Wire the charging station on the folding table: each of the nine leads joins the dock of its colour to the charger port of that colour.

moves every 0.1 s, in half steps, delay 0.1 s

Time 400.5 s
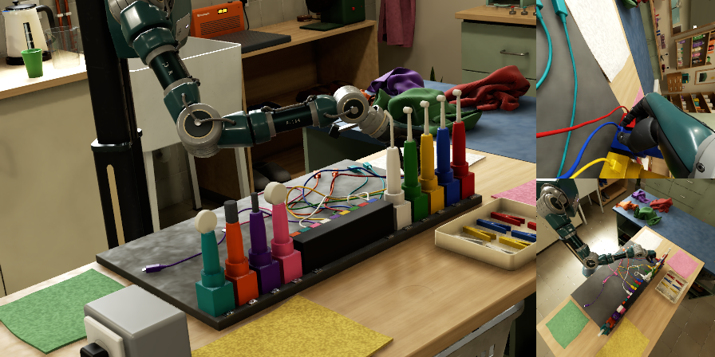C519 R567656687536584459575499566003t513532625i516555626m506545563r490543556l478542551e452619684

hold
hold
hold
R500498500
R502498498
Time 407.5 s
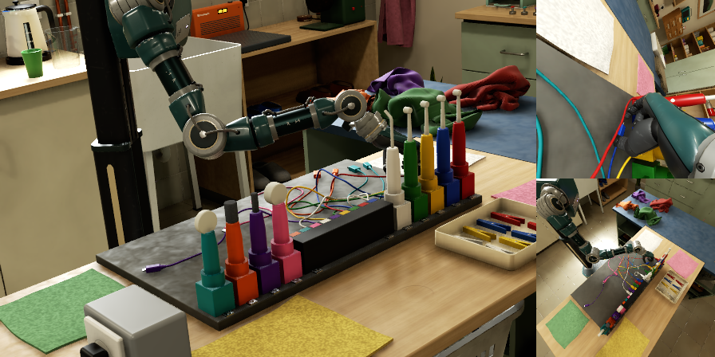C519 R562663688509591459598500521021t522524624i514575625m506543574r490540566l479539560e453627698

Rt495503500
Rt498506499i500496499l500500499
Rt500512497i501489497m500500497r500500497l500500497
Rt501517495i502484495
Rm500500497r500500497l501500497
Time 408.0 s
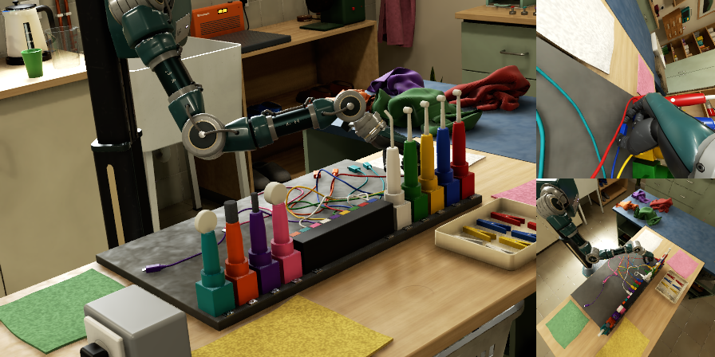C519 R562663688509591459598500521008t515531624i516563624m506543573r490540565l479539559e452627698

Rt499492502i499509502m500500502r500500502l500500502
Rt499487504i498513504r500500502l500500502
hold
Rm500500502r500500502l500500501
Rm500500501
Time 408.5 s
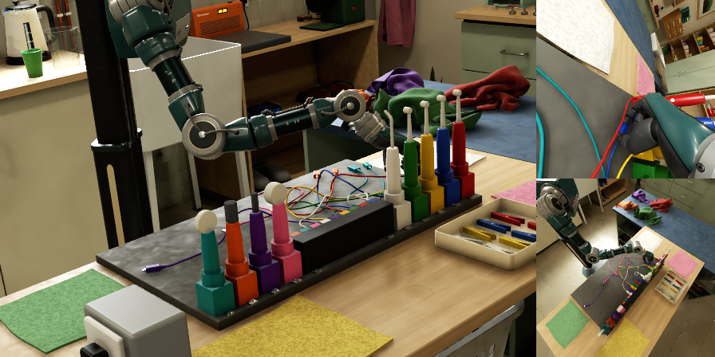C519 R562663688509591459598500521010t515529624i515565625m506543573r490540565l479539559e452627698

R498490504500498500500
R496478506498494500500t500501500
R496472506496488498500t500501500
R494480504496478498500
R494490500496470498500
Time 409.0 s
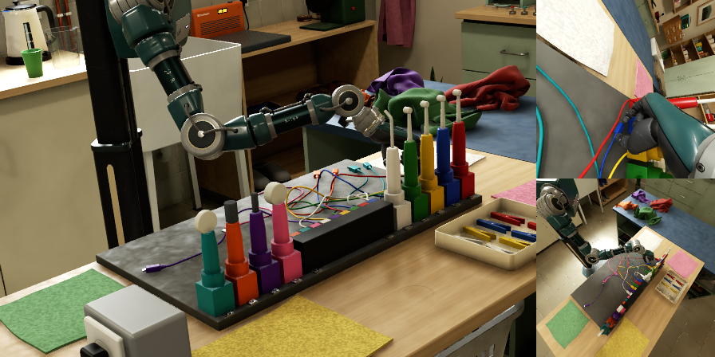C519 R561659688512590458596500527011t515528625i515566625m506543574r490540566l479539559e452626697

R496494498494464498500
R496496500494460498500
R496494498494458496500
R494496498494460496500
R494496496494460496500
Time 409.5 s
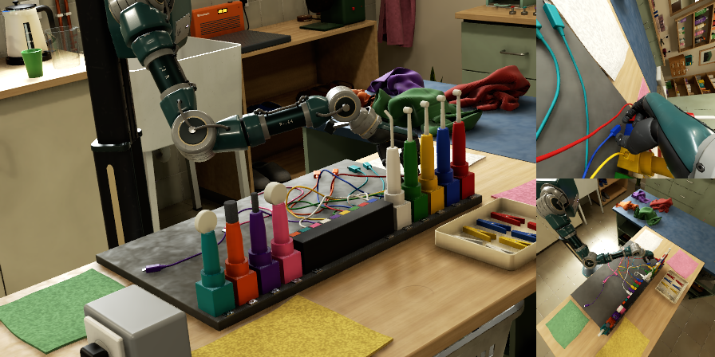C519 R561657687528588461582500557011t515528625i515566625m506543574r490540566l479539559e449623687

R496496498494460496500
R496496496496460494500
R496496496496460494500
R494496494496460494500
R496494496496462494500
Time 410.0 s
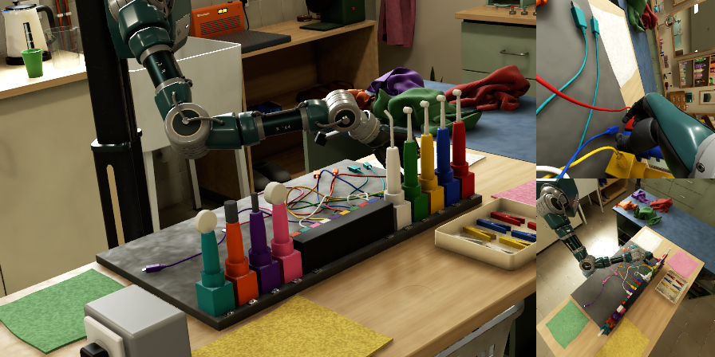C519 R561657686544584469558500581011t515528625i515566625m506543574r490540566l479539559e447617678

R496498498498464496500
R498496498498470496500
R498496498498476496500
R498498498498484498500
hold
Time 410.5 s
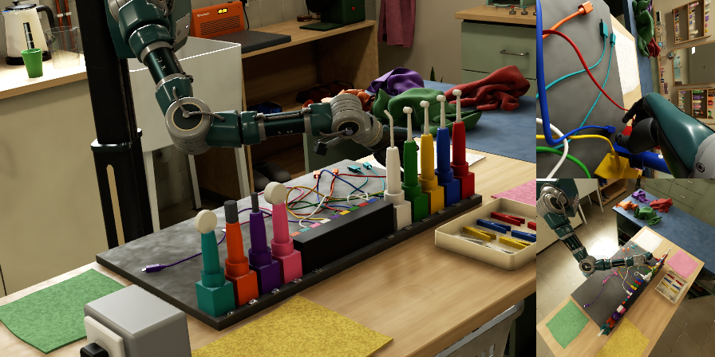C519 R561656685554582480535499594011t515528625i515566625m506543574r490540566l479539559e448613675

hold
R498498504
hold
Ri500499500
R498504500500494496500
R498510498500488492500
R496524496501486488500
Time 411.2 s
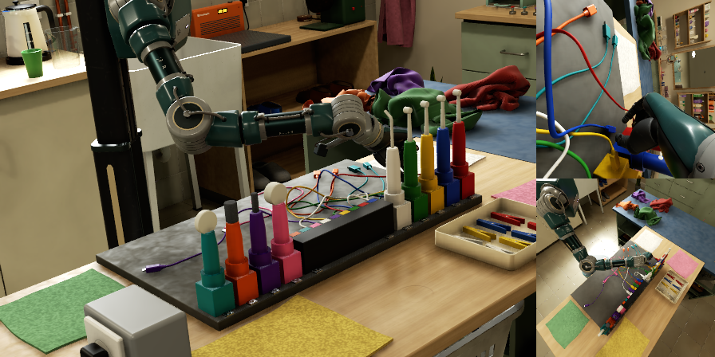C519 R561656685555582482532499595011t515528625i515565625m506543574r490540566l479539559e448613675

R496534496501486488500
R496536500500490492500
R498530502
R500522500
Rt502498500
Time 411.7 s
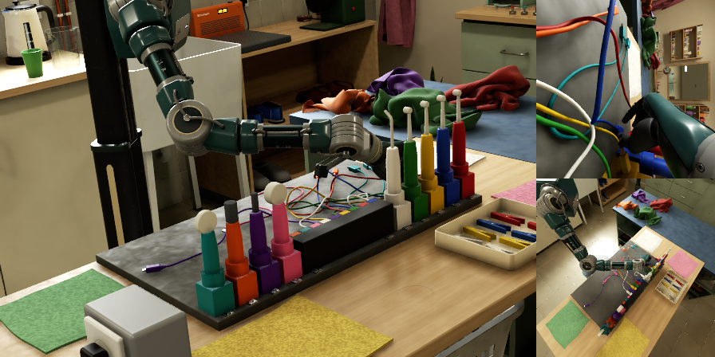C519 R561663685562577488523497597009t513530624i515565625m506543574r490540566l479539559e448615677

hold
Rt503497500
hold
R498504500502502502500
R496500500502506500500t504495501
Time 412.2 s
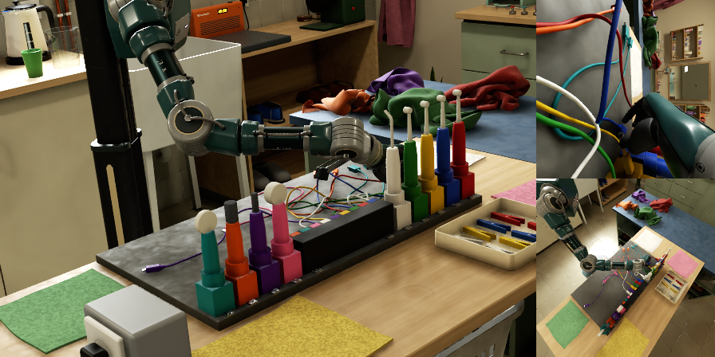C519 R561664685562577488523497597008t514531623i515565625m506543574r490540566l479539559e449616678

R496498500500508500500
R494496502500510500500
Rt504495501
Rt503496501
R494502500500502500500
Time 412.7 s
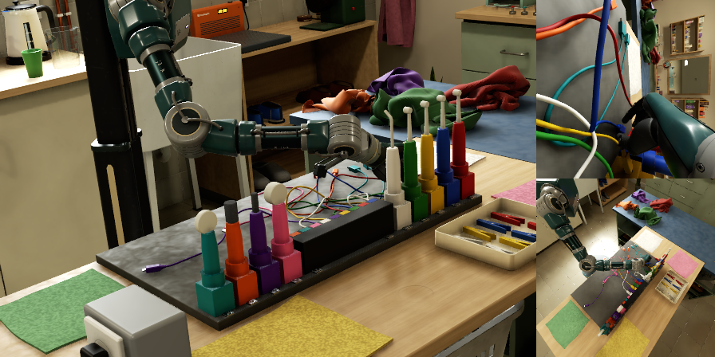C519 R561663685562577484529497596011t515528624i515565625m506543574r490540566l479539559e447616677

Rt501504500i500496500
Rt500505500
Rt501505500i501495500
Rt501504500i500495500
Rt502504500i501495500
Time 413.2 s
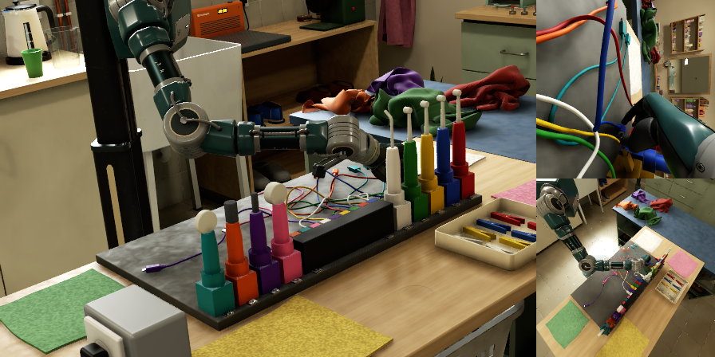C519 R561663684561577484529497596004t514533624i516561626m506543574r490540566l479539559e446616677

Rt502501500i500498500
Rt502510497i502489496m500500498r500500498l500500499
Rt503519494i503481493m500500497r500500497l501500497
Rt504524491i504476490m500500497
Rm500500497r500500497l501501497
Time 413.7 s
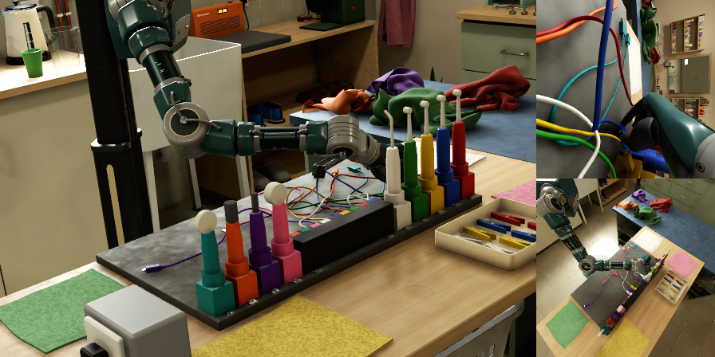C519 R561663684561577484529497595001t514535624i516558625m507543572r490540564l479539558e446616677

Rm500500497r500500497l500500498
Rm500500497l500500498
Rm500500497r500500497l500500498
hold
Rm500500497r500500497l500501498
R498498504
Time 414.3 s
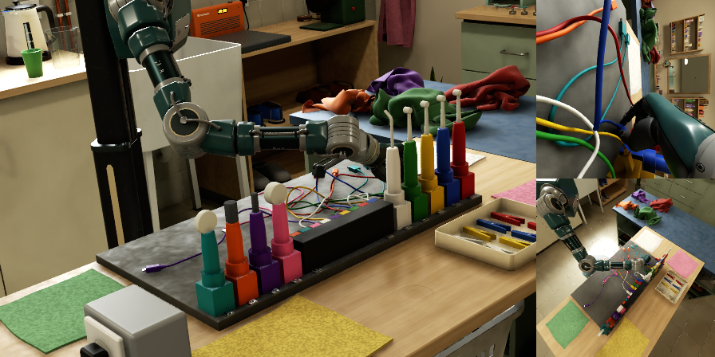C519 R561663684561577484530497595000t513536624i518558626m507543567r491540559l479540554e446616677

R498484508500502500500m500500497r499501498l500501498
R497470514500506502500
R501466516500516500500
R501474518498526500500m500501499r500501499l500501499
R503486518498534500500
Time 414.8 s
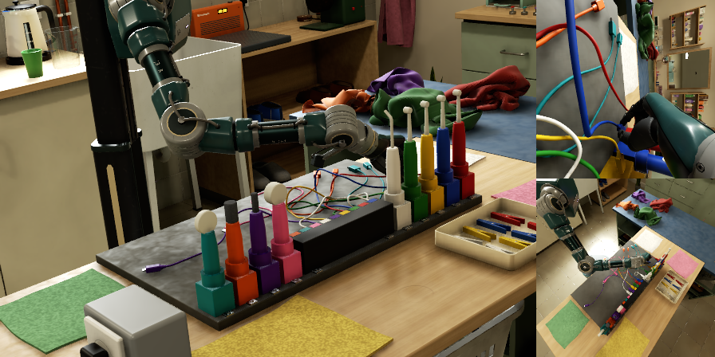C519 R561659686560578479536497593000t514536624i518558626m507544564r490541557l478541552e445616676

R505490516498538500500
R505492516498540498500r500502499
R505492514498540498500
R505494514498540500500
R507494512498540500500
